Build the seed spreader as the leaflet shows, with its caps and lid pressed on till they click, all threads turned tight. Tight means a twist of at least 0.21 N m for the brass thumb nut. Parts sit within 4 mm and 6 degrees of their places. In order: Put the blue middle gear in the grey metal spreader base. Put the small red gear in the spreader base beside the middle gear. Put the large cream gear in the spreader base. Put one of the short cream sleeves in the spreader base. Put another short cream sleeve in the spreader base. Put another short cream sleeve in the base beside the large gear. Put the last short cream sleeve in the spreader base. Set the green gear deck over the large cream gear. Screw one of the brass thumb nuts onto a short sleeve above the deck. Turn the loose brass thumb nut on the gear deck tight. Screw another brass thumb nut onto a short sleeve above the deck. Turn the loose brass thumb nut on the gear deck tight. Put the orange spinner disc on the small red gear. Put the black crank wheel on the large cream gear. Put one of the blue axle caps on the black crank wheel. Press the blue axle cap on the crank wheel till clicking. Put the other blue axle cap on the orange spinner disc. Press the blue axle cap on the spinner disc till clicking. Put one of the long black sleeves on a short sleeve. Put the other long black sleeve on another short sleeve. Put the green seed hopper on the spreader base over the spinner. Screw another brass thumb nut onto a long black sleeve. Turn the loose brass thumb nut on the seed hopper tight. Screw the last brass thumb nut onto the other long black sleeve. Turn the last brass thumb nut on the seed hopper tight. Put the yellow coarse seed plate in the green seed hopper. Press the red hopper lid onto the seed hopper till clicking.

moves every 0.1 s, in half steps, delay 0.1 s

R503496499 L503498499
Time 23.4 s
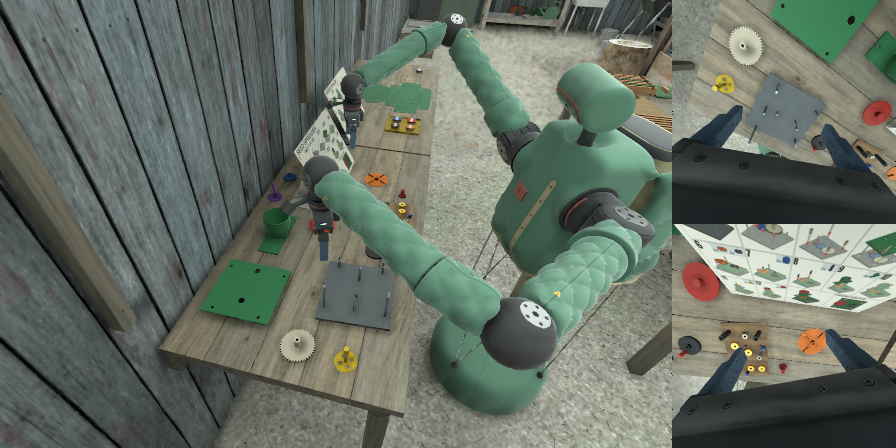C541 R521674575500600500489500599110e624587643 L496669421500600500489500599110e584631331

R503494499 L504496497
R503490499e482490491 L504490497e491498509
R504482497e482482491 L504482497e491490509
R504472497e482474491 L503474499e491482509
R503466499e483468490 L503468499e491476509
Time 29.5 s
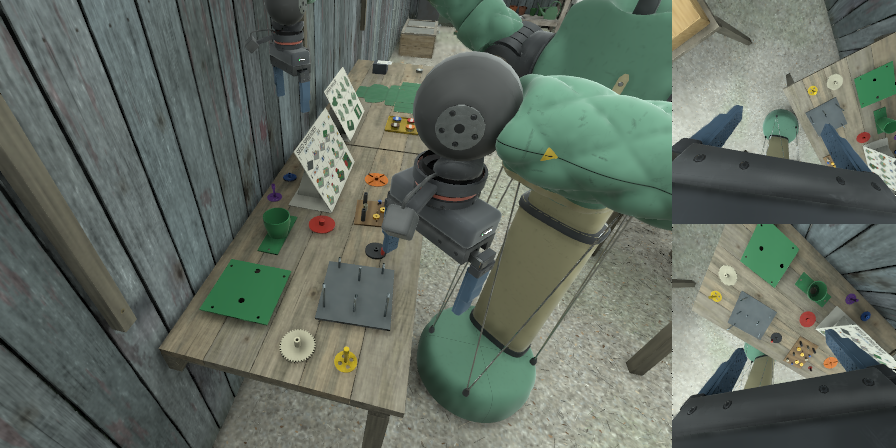C541 R477592462500600500440500580110e535504578 L535587317500600500440500580110e653549286

B516502557
B512501546
B509501535
B506501522
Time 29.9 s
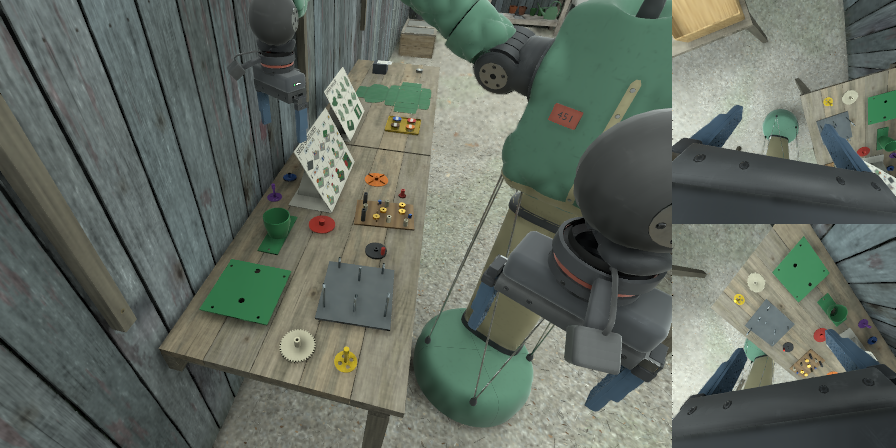C541 R476592426500600500428500570110e513504548 L556587293500600500428500570110e680548279

B503500511
hold
hold
hold
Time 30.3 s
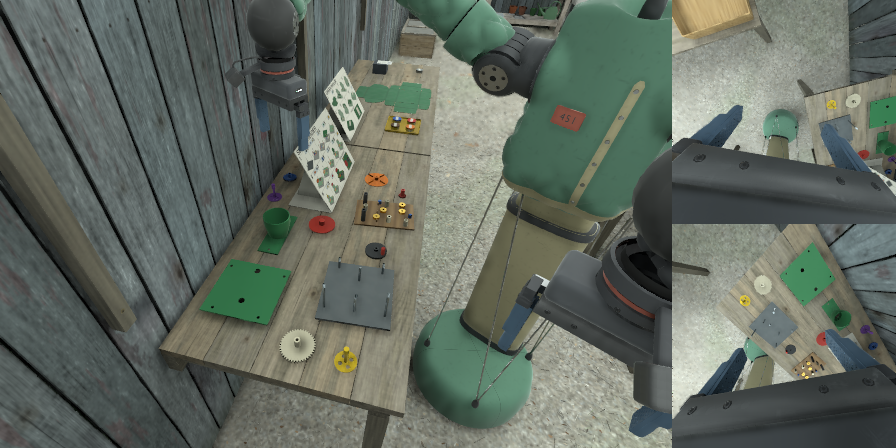C541 R477591420500600500426500567110e509504540 L560587289500600500426500567110e686548279

hold
hold
hold
hold
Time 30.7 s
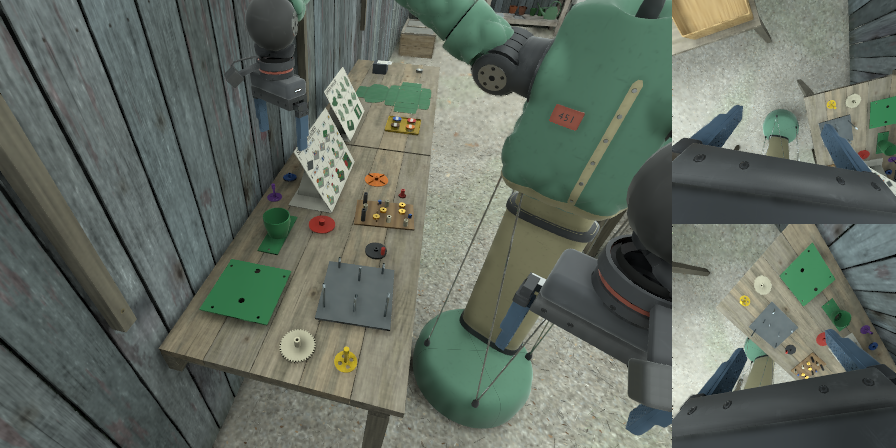C541 R477592420500600500426500568110e509504540 L560587289500600500426500567110e686549279

hold
hold
hold
R502504514500498500460
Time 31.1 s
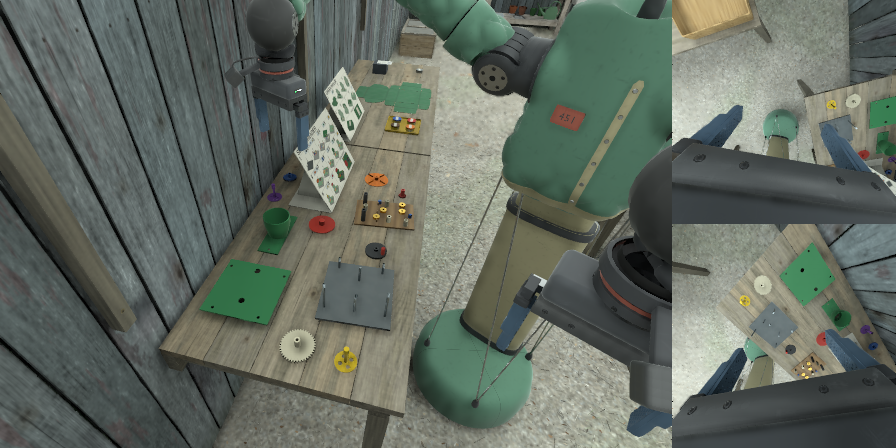C541 R477592420500600500426500568110e509504540 L560587289500600500426500567110e686549279

R501512529500498500460
R497520552500496500460
R494526573500494500460 L504498500
R491534589500494500470
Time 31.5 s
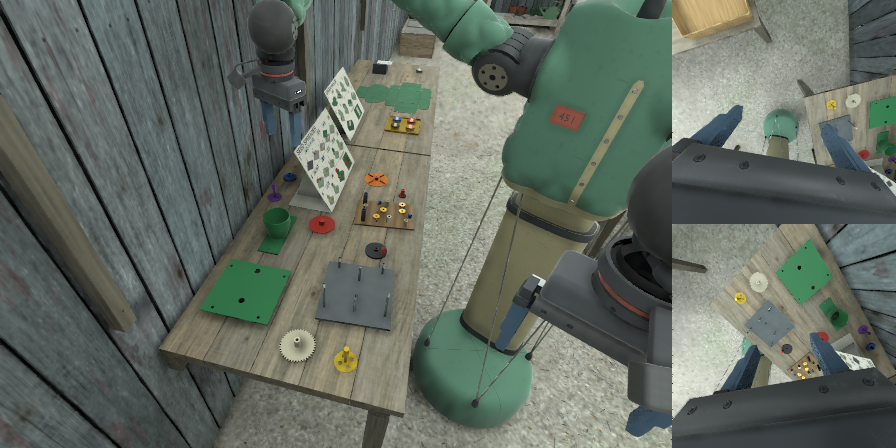C541 R476595428500600500425500566067e509508546 L560587289500600500426500568110e686549279

R492538596500494500500
R493536590502494501500
R493534583502494501500
R495528575502494501500
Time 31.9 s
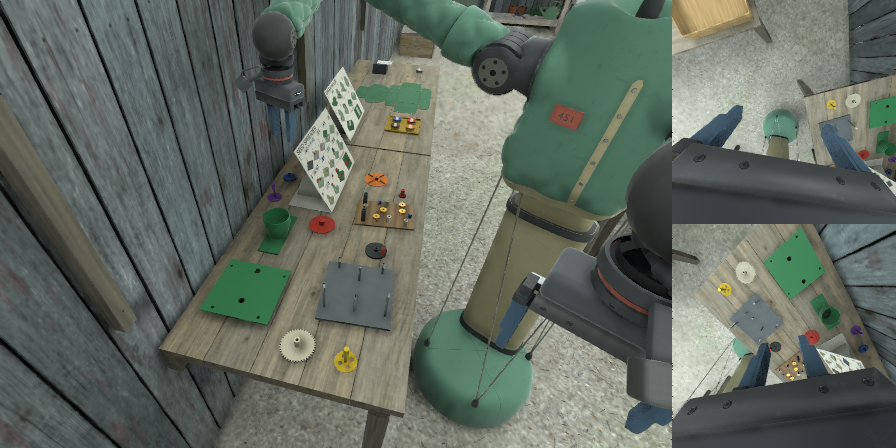C541 R473604447500600500422501562040e511526565 L560587289500600500426500568110e686549279

R496524564502496501500e514542540
R496520560502496501500e521490521
R498518559502496501500e530444512
R497524572502494501500e538428509
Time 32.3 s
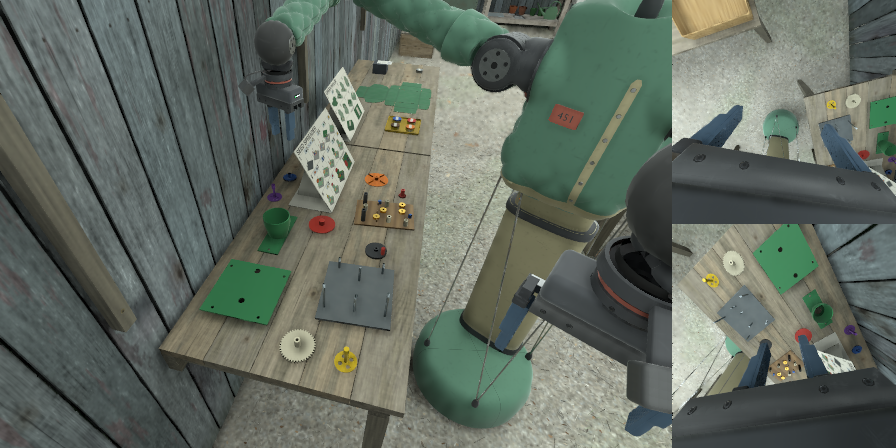C541 R471610460501600499419501559040e516536577 L560587289500600500426500567110e686549279

R493534590502494501500e542442518
R490540599500492500500e540464523
R489542601500492500500
R489544601500492500500
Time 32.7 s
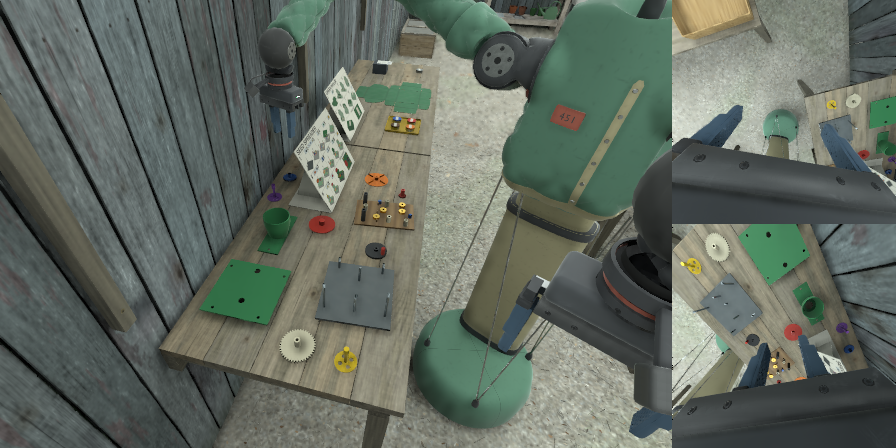C541 R469618478500600500416501555040e528521582 L560587289500600500426500567110e686549279

R491542598502492501500
R491540598502492501500
R491540598502492501500
R491540598500494500500
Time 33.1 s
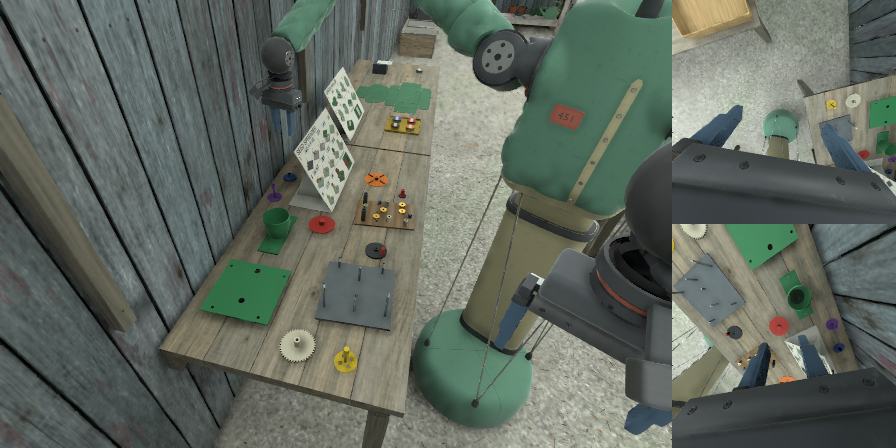C541 R466628500500600500413500550040e538515587 L560587289500600500426500568110e686549279

R493540599500494500500
R489540601501492503500
R490542599501492503500
R490542599500492500500
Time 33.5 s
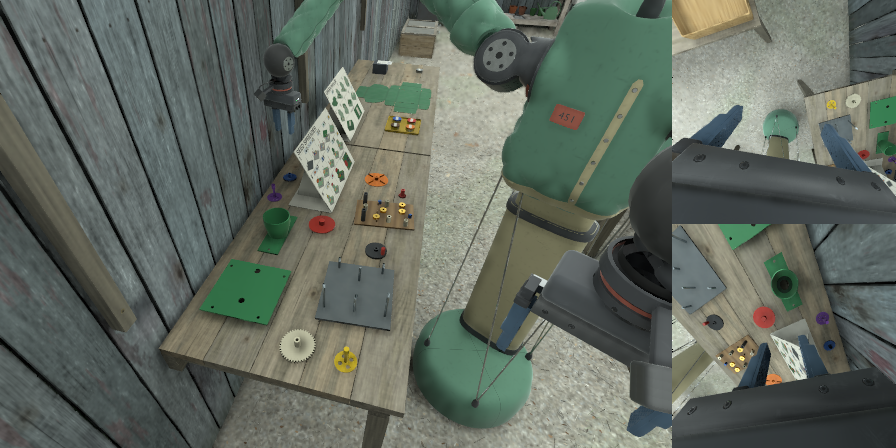C541 R464638521500600500411500545040e544513591 L560587289500600500426500567110e686549279

R490542599500492500500
R490540599502492501500
R490540599502492501500
R492540596502492501500
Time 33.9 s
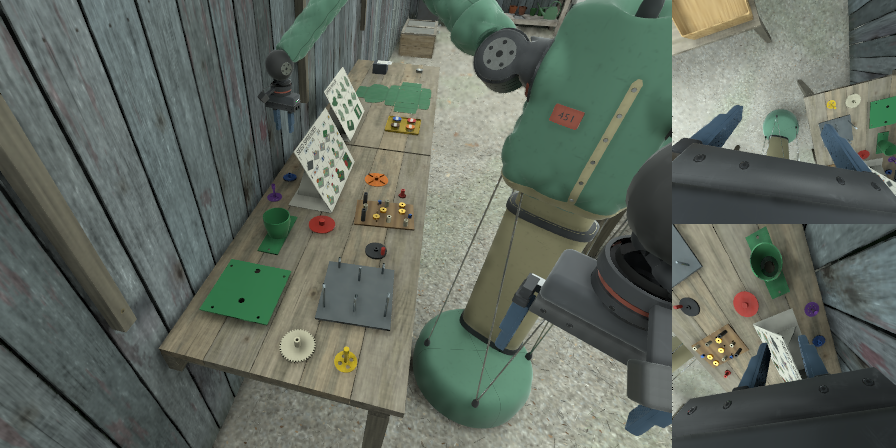C541 R461647542500600500408500540040e548514594 L560587289500600500426500568110e686549279

R491540598500492500500
R491540598500494500500
R490540599502494501500
R489540597502492501500
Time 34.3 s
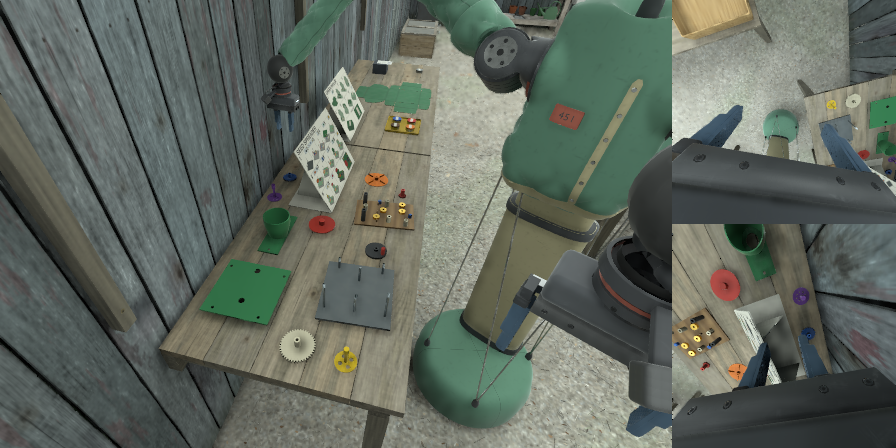C541 R458657563500600499406501535040e549518597 L560587289500600500426500567110e686549279

R490540595501492503500
R492536585499494502500
R494530577500494500500
R495530557
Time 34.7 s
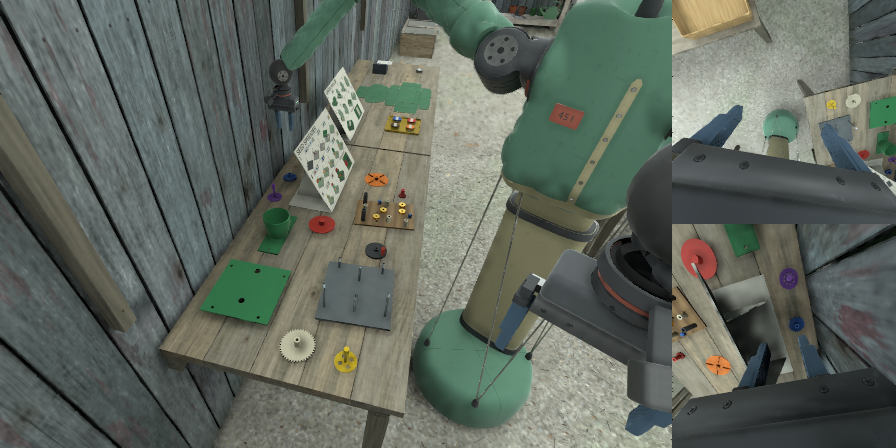C541 R455666582500600499405500530040e549524600 L560587289500600500426500567110e686549279

R499532535502498501500
R500526518
R503516508
R502506501
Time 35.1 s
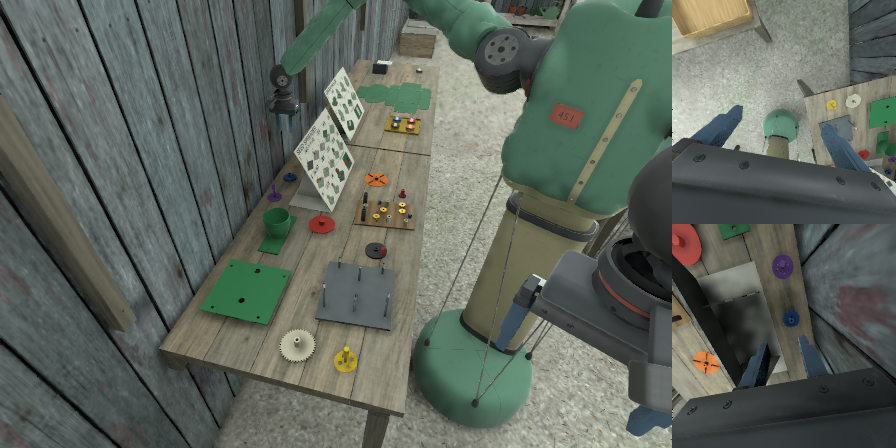C541 R454673589500600500404500528040e547529601 L560587289500600500426500567110e686549279

hold
hold
R504496500
hold
hold
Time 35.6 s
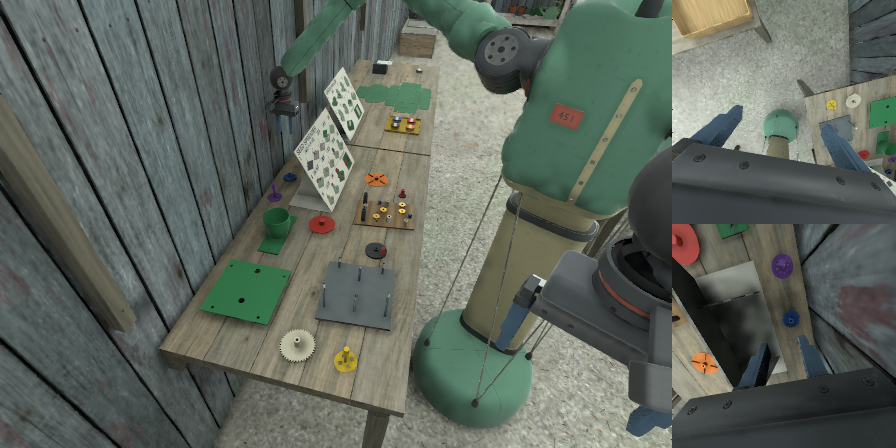C541 R455673589500600500404500528040e546530601 L560587289500600500426500567110e686549279

R505494498
hold
R504494500
hold
